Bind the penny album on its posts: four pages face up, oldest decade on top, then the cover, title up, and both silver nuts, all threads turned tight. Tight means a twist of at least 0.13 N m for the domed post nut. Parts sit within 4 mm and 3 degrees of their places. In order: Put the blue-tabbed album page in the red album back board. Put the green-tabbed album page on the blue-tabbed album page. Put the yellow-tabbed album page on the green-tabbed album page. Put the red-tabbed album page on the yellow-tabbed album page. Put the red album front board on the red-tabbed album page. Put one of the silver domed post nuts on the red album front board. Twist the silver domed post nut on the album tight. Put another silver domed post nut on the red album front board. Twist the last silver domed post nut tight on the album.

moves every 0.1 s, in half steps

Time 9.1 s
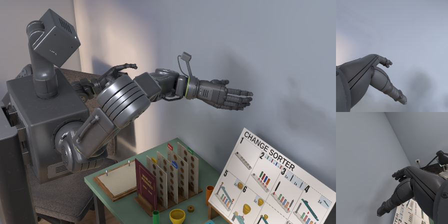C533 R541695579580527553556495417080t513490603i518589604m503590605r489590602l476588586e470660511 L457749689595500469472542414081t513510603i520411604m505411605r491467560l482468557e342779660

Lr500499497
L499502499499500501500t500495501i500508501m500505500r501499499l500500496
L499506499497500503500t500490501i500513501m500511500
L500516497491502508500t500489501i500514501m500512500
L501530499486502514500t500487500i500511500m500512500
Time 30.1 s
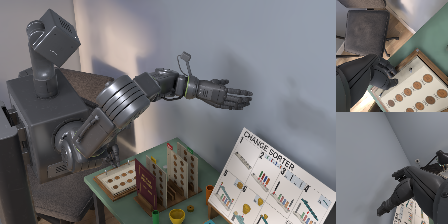C533 R541695579580527553556495417080t513490603i518589604m503590605r489590602l476588586e469660511 L439850688534573441543432441010t512472604i520450605m505449605r491465553l482466548e369765698

L497482503494500494500
L497472506490500490500r500501501
L500464503487502482500t501501500i500499500l501500501
L506460503487504473500
L513462499487506465500m500499500r500501501
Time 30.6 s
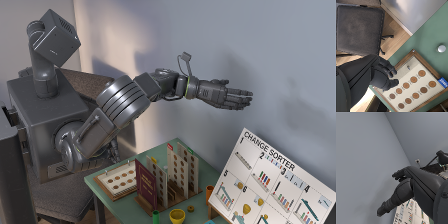C533 R541695579580527553556495417080t513490603i518589604m503590605r489590602l476588586e469660511 L440844689542563435533423446011t513473604i520449605m505449605r491465555l482466549e365760700

L518464499490506459500l500501500
L523468497492506458500t500501500i500499500l500501500
L525470494493506456500m500499500
L525472494495506455500i500499500
L527472493493506453500
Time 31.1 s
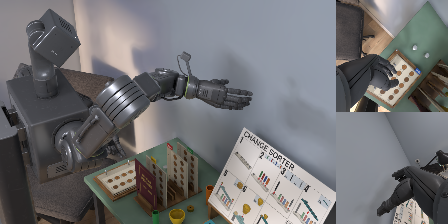C533 R541695579580527553556495417080t513490603i518589604m503590605r489590602l476588586e469660511 L446837688555545429506414450013t513473604i520448605m505448605r492466555l482467550e360756700

L525472494493506453500t500501500i500499500m500499500
L527472496493506453500
L530474496495506455500i500499500m500499500
L534478494499508456500
L541486493506508458500
